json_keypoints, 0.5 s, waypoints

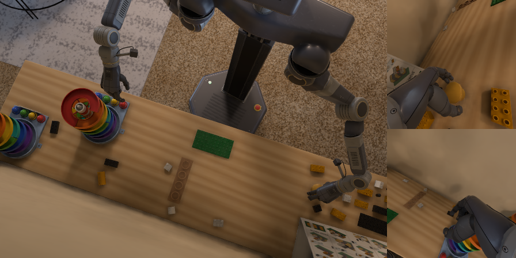R 431 -334 1091, 2 27 -96, 97 23 8, 23, tips 15 21 124, 15 73 125, 6 44 74, -10 40 66, -22 39 60. L 328 591 759, -3 2 -100, -86 51 4, 71, tips 15 -4 124, 23 -90 126, 6 -90 125, -10 -40 66, -22 -39 59. Base. Camera 642 98 2250, -19 -11 -98, -49 87 0
{"right": {"points": [428.1, -365.7, 1206.4, 409.8, -338.6, 1089.0, 451.2, -328.8, 1092.6], "thumb": [14.7, 20.7, 124.3], "index": [15.0, 72.9, 125.5], "middle": [6.2, 43.8, 74.2], "ring": [-9.7, 40.3, 66.0], "little": [-21.5, 38.7, 59.6]}, "left": {"points": [331.8, 588.8, 878.9, 288.6, 613.7, 760.6, 367.0, 567.7, 757.3], "thumb": [14.7, -4.1, 124.5], "index": [23.5, -90.1, 125.7], "middle": [6.0, -89.9, 125.4], "ring": [-10.2, -40.5, 66.0], "little": [-21.6, -39.3, 59.3]}, "base": [0.0, 0.0, 0.000]}

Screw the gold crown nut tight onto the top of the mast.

{"right": {"points": [428.0, -365.6, 1206.7, 409.8, -338.4, 1089.3, 451.0, -328.7, 1092.9], "thumb": [14.8, 20.3, 124.4], "index": [14.9, 72.7, 125.5], "middle": [6.1, 44.0, 74.5], "ring": [-9.7, 40.4, 65.6], "little": [-21.3, 38.6, 59.5]}, "left": {"points": [331.4, 588.2, 859.9, 290.1, 612.4, 741.6, 364.9, 568.5, 738.3], "thumb": [14.8, -8.1, 124.5], "index": [23.5, -87.1, 125.7], "middle": [6.0, -85.9, 125.4], "ring": [-10.2, -40.7, 65.6], "little": [-21.2, -39.1, 59.4]}}
